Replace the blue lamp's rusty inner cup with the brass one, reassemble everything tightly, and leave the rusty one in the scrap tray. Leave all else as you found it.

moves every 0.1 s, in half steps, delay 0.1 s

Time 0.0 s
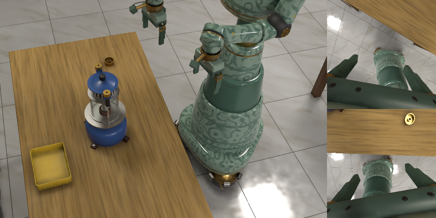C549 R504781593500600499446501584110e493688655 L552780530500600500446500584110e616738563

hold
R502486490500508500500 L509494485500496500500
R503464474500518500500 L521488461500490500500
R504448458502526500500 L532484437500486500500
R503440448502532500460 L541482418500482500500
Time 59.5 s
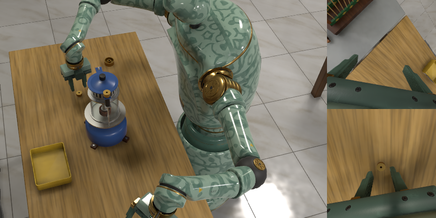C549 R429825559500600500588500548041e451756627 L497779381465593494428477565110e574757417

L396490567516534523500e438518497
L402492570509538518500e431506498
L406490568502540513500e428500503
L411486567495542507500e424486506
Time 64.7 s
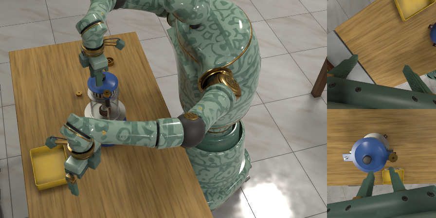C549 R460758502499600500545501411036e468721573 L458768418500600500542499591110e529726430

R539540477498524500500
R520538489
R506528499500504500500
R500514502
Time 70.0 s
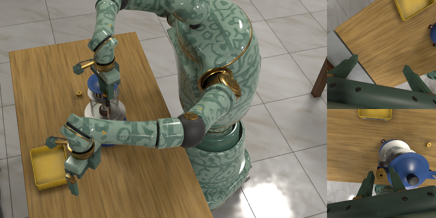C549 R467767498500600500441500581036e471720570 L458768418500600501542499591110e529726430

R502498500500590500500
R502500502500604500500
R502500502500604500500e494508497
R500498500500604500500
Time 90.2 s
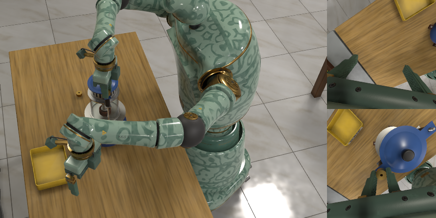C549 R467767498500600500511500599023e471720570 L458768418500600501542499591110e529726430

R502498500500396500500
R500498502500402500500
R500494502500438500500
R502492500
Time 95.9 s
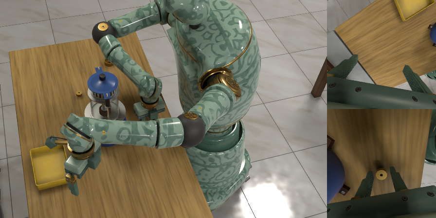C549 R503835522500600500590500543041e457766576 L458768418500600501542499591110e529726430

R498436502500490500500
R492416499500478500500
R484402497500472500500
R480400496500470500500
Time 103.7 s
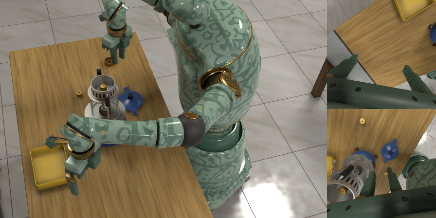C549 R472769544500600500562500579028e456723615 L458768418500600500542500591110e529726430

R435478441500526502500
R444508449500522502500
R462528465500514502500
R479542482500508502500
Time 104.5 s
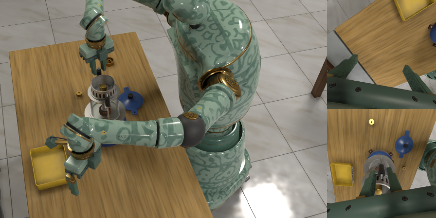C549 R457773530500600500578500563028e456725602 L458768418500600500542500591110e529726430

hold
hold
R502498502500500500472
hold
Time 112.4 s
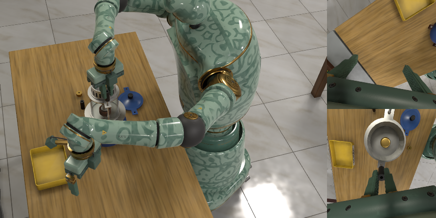C549 R467767498500600500578500563014e470722569 L458768418500600500542500591110e529726430

R518458503
R549484509
R581514515
R588544518e474528509
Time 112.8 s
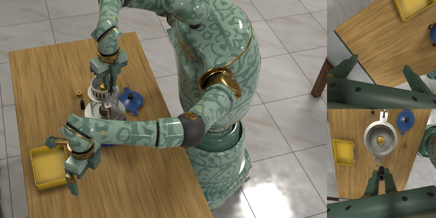C549 R475759499499600500578500563014e472717571 L458768418500600501542499591110e529726430

R580564517e472544499
R567580512e474550495
R553592510
R539598507
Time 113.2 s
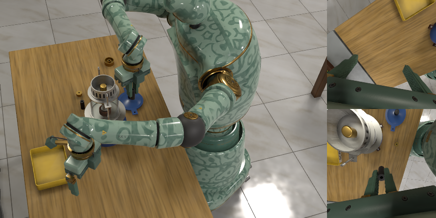C549 R490772502499600500578500563014e468725571 L458768418500600501542499591110e529726430

R531602508
R529602507
R531602506
R535602506
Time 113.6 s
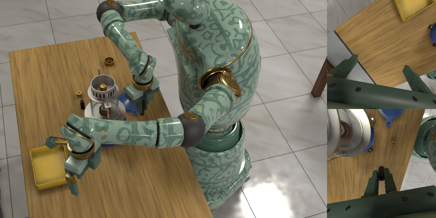C549 R497795504500600500578500563014e464738568 L458768418500600501542499591110e529726430

R541598508
R549594509
R551588509e512564478
R541574509e511556484
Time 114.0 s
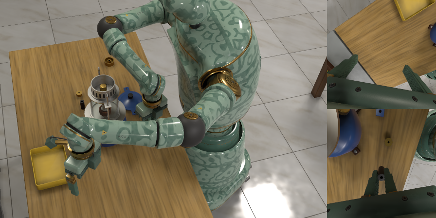C549 R506817505500600500578500563014e465752563 L458768418500600501542499591110e529726430

R526558505e510542490
R512540502
R504524503
R500510502
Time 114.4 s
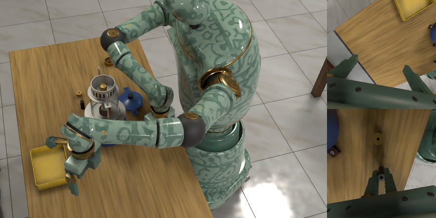C549 R513831506500600500578500563014e467762561 L458768418500600500542500591110e529726430

hold
hold
R502500500
hold
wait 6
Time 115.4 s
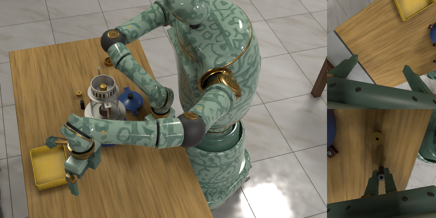C549 R513832506500600500578500563014e467763561 L458768418500600500542500591110e529726430

R500500500500500500519
hold
hold
hold
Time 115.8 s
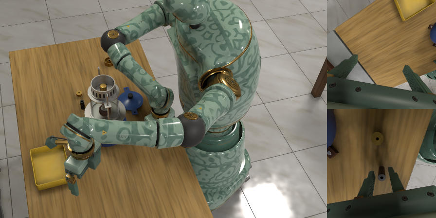C549 R513832506500600500578500563033e467763561 L458768418500600501542499591110e529726430

R502492502
R500472502
R494450501
R483436503500492500500
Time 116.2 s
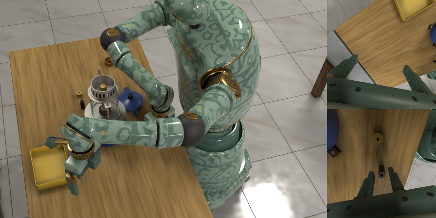C549 R513828506500600500578500563033e467761561 L458768418500600501542499591110e529726430

R471428505500484500500
R460420505502478500500
R455410504502476500500
R455404504500476500500
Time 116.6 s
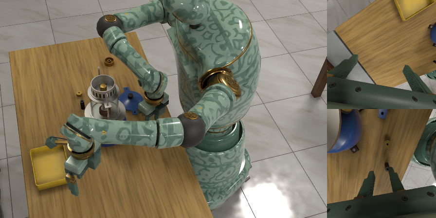C549 R505811507500600500569500573033e464749565 L458768418500600501542499591110e529726430

R458404505500474500500
R461406503500474500500e499444526
R461402501500474500500
R461404501500474500500
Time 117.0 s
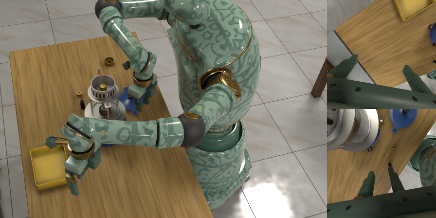C549 R496790508500600500553500585033e462735572 L458768418500600501542499591110e529726430

R457404502500474500500
R448414507502474500500
R433426510502474500500
R418454517500474500500
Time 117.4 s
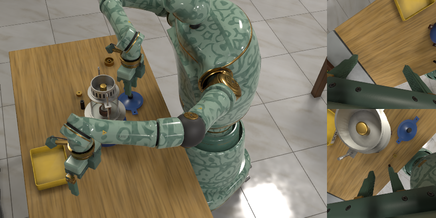C549 R485770508500600500535500594033e465722577 L458768418500600501542499591110e529726430

R409480522500476500500
R412502525500476500500
R427518521500480500500
R459536513500488500500
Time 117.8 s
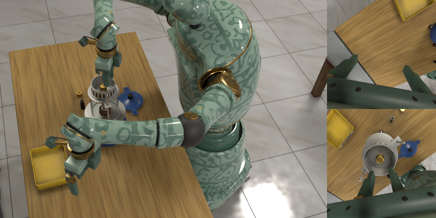C549 R465767513501600500517500599033e463719585 L458768418500600501542499591110e529726430

R487546504
R500540500
R502526500
R502512500
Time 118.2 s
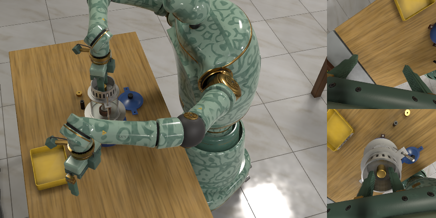C549 R462776514501600500514500599033e460724586 L458768418500600501542499591110e529726430

hold
hold
R502500502500500502467
hold
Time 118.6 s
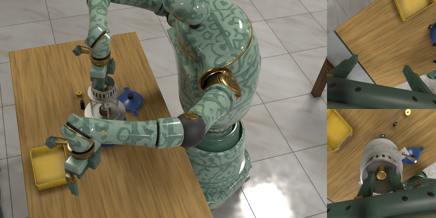C549 R462777514500600500514500599033e460725586 L458768418500600501542499591110e529726430

R502498500500500500500
hold
hold
hold
R502476502
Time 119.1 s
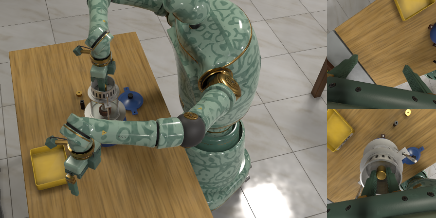C549 R462777514500600500514500599023e460725586 L458768418500600501542499591110e529726430

R502452502
R502440500
R502436500
R500438500
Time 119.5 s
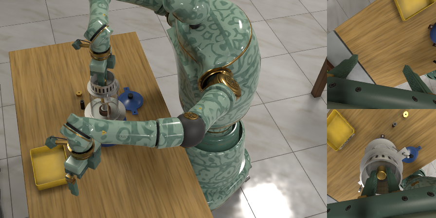C549 R462769514500600500514500599023e462720586 L458768418500600500542500591110e529726430

R493444503
R467456514
R436468525
R417480534
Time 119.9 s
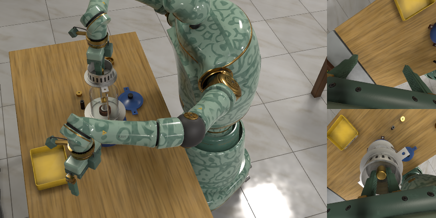C549 R459757515500600500514500599023e466714586 L458768418500600501542499591110e529726430

R409490540
R413512543
R422534547
R436558551
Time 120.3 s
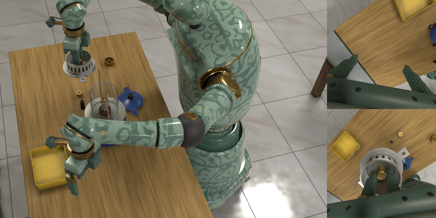C549 R439756523500600500514500599023e464715590 L458768418500600501542500591110e529726430

R450572552
R462578552e466548553
R466580553
R468580551
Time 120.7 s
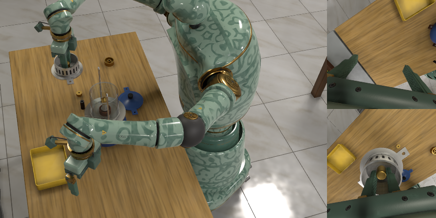C549 R427772535500600500514500599023e457724601 L458768418500600501542499591110e529726430

R468582553
R468582555
R468580555
R466578555
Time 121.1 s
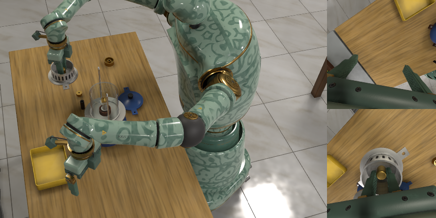C549 R419791546500600500514500599023e452735611 L458768418500600501542499591110e529726430

R466576555
R463576556
R461574556
R461574556
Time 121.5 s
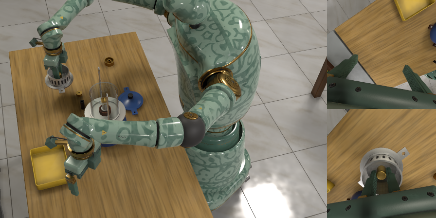C549 R411809559500600500514500599023e450745619 L458768418500600501542499591110e529726430

R464572552
R475562534
R489550518
R497532506
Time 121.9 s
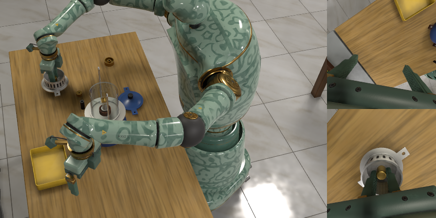C549 R403826569500600500514500599023e450754622 L458768418500600500542500591110e529726430

R502518502
R502506500
hold
hold
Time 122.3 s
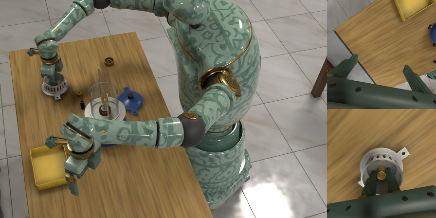C549 R402831570500600500514500599023e450757622 L458768418500600500542500591110e529726430

R500500500500500500511
hold
R502500500
hold
R502494500
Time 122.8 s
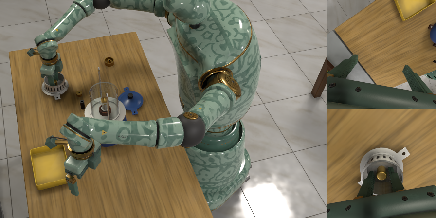C549 R402831570500600500514500599034e450757622 L458768418500600501542499591110e529726430

R502472500
R502450500
R514442492500504500500
R530442481500510500500
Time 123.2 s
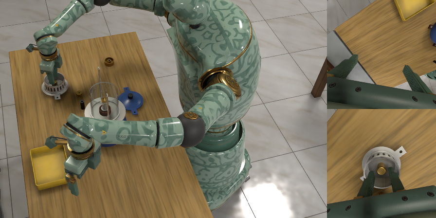C549 R403824570500600500514500599034e450754623 L458768418500600500542499591110e529726430

R547438468500516500500
R561430456500518498500
R567424453500520498500
R565424453500522500500
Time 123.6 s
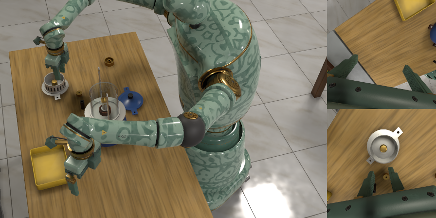C549 R414810562500600500526500597034e451746624 L458768418500600501542499591110e529726430

R563422455500522500500
R561418454500520500491
R561418456500520498500
R559416456500520498500
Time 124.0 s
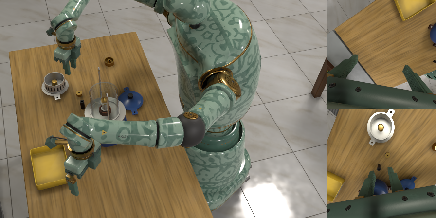C549 R427792552499600500542500591025e452736621 L458768418500600500542499591110e529726430

R557416457500522500500
R557416457500522500500
R559418456500520498500
R563420455498520498500
